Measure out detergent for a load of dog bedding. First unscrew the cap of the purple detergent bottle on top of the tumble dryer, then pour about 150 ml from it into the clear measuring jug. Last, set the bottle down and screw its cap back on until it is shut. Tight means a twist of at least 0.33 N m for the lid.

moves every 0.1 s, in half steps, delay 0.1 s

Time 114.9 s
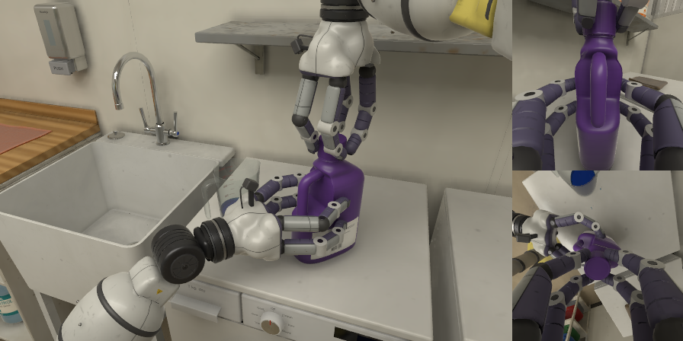C530 R538579418500600500581500559026t530474733i529526733m471518733r471482732e570516307 L535616418589500546546500411077t530552734i529450734m471447734r471554734e377680327

R502504498500588502500i510452474m508469485r509531485
R502504500500584502500i510452474m508469485r509531485
R502504500500582500500i510452474m509469485r509531485
R500504500500584500500i510452474m509469485r509531485
R500504500500586500500i510452474m509469485r509531485e498486496
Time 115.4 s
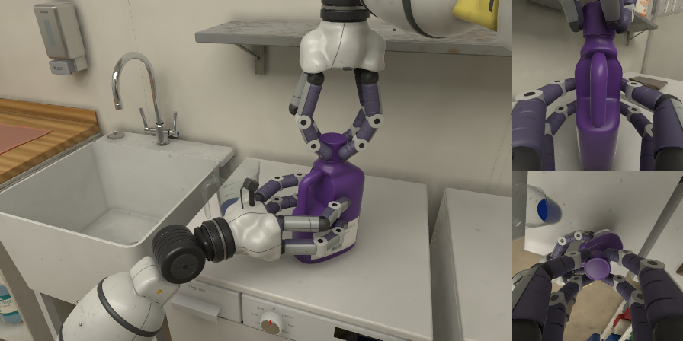C530 R537579418500600500598500482026t530474733i529526733m471518733r471482732e570514306 L535616418589500546546500411077t530552734i529450734m471447734r471554734e377680327

R502504500500584500500i510452475m509469486r509531486
R500504500500586500500i510452475m509469486r509531486
R500504500500584500500i510452474m509469485r509531485
R500506500500584500500i510452474m509469485r509531485
R500506500500584500500i510452474m509469485r509531485
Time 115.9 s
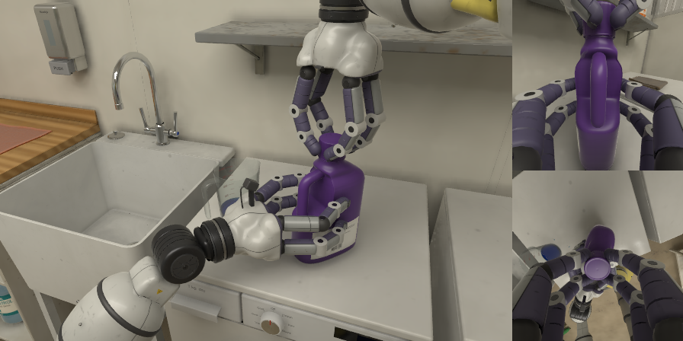C530 R537580418500600500556500417026t530474733i529526733m471518733r471482732e568511305 L535616418589500546546500411077t530552734i529450734m471447734r471554734e377680327

R502504500500584500500i510452474m509469485r509531485
R502506502500584500500i510452474m509469485r509531485
R500506502500586500500i510452474m509469485r510531485e488486498
R502506502500584500500i510452474m509469485r510531485
R502506502500584500500i510452474m509469485r510531485
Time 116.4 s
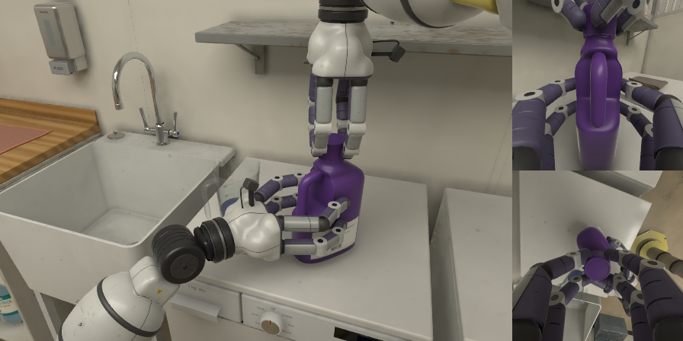C530 R537580419500600501479501402026t530474733i529526733m471518733r471482732e566508305 L535616418589500546546500411077t530552734i529450734m471447734r471554734e377680327

R502506502498584500500i510452474m509469485r510531485
R502506502498586500500i510452474m509469485r510531485
R502506502500584500500i511452474m509469485r510531485
R502504500500584498500i511452474m509469485r510531485
R502504500500584500500i511452474m509469485r510531485
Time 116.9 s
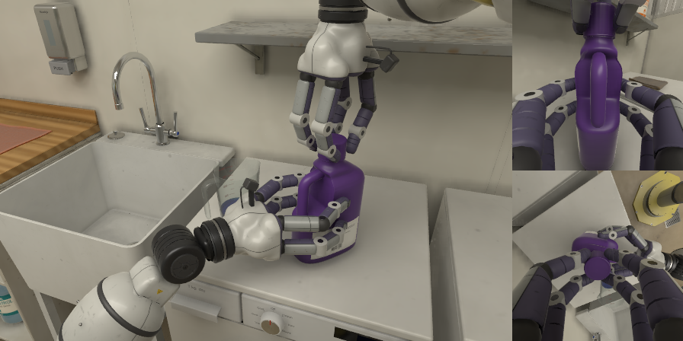C530 R537580419500600501416500446026t530474733i529526733m471518733r471482732e563506305 L535616418589500546546500411077t530552734i529450734m471447734r471554734e377680327

R502506502500584500500i511452474m509469485r510531485e488486498
R504504500498582500500i511452474m509469485r510531485
R502504500500584500500i511452474m509469485r510530486
R502504500500570500500i511452474m509469485r510530486
R502504500500556500500i511452474m509469485r510530486
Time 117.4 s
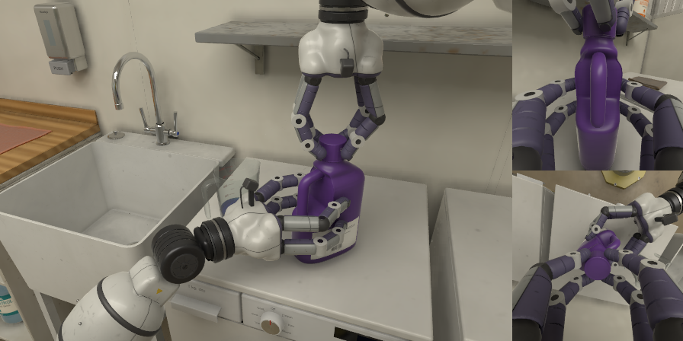C530 R538580419500600501402500518027t530474733i529526733m471518733r471482732e561503304 L535616418589500545545500411077t530552733i529450734m471447734r471554733e376680327

R502504502500532500500i511452474m509469485r510530486
R502504500500512500500i511452474m509469485r510530486
Ri511452474m509469485r510530486 Lt500471493m500546486r500458489
Ri511452474m509469485r510530486
Ri511452474m509469485r510530486
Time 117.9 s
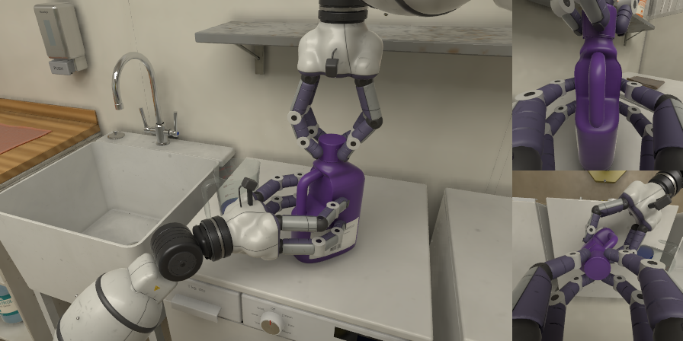C530 R537580420500600500404500530027t530473733i529526733m471518733r471482732e560502304 L535616418590500544544500410077t530551733i529449734m471447734r471553733e374679330

Rt498530487i504456478m505472487r505527488 Lt500474494i500540489m500542488r500462491
Rt499514495i505479492m504487495r504512495 Lt500488498i500518496m500520496r500482497
R502502500t500499500i500500501m500501500r500499500 L502498500t500501500i500499500m500499500r500500501
Rt499497500i500502500m500502500r500498500 Lt500503500i500498500m500498500r500502500
R502502500t499496500i500504500m500504500r500496500 Lt500504500i500497500m500497500r500504500
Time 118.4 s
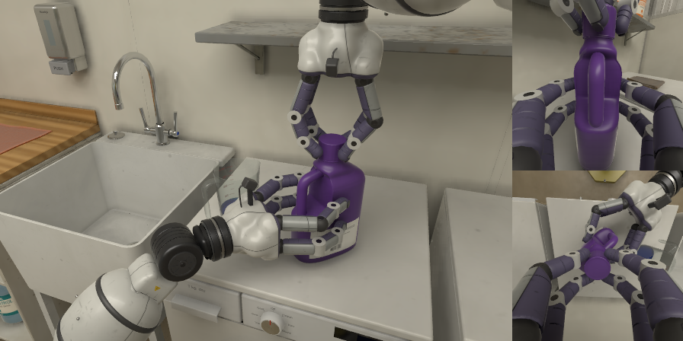C530 R538580420500600500405500530032t531471734i529528734m471520733r471480733e560502304 L535616418590500544544500410083t530554733i529446735m471443735r471556734e375679329

Rt499487500i500512500m500520501r500481501 Lt500512501i500486500m500489500r500512500
Rt499477500i500523500m500533501r500467501 L500500500t500524500i500475499m500478499r500524500
Rt500481500i500519500m500525501r500466501 Lt500518501i500481500m500483500r500517501
Rt500495500i500509500m500511500r500486500 Lt500508501i500491500m500492500r500508501
R500494500t500503501i500500501m500500501r500500501 L496500498i500499500
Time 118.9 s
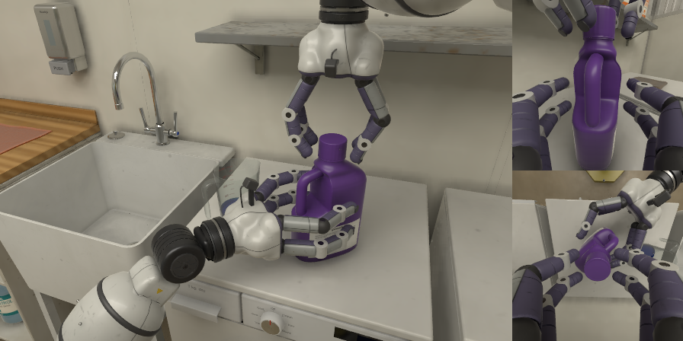C530 R538580420500600500405500532076t529448734i529550734m471549734r471446734e560502304 L535616418589500546546500411127t530577735i529424735m471424735r471576735e377680327

R500490500r500506501 L490500496t500499500i500501500m500501500r500499500
R500482500i500498500 L480498490
R500474500 L472498483
R500462500 L458494477
R500450500 L448492475
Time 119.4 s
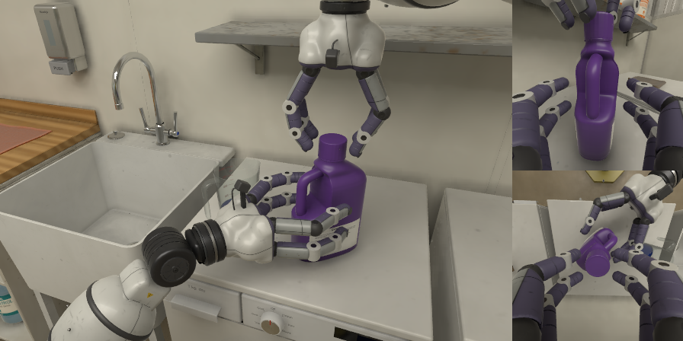C530 R538574420500600501405500532070t529452735i529548735m471548735r471452735e559501304 L529615415588500547547500412126t530576735i529424735m471424735r471575735e372681324

R498446498 L439492469
R498444500 L433492465
R500452500 L435492465
R500458500 L439492469
R500472500 L450494473
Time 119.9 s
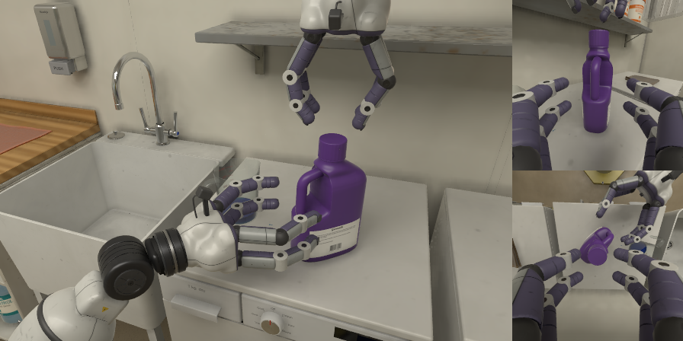C530 R538560420500600501405499532070t529452735i529548735m471548735r471452735e553500304 L511613406588500547547500412126t530576735i529424735m471424735r471575735e355682317

R500482502 L460494479
R500492500 L472496485
L482498492
L492500496
hold
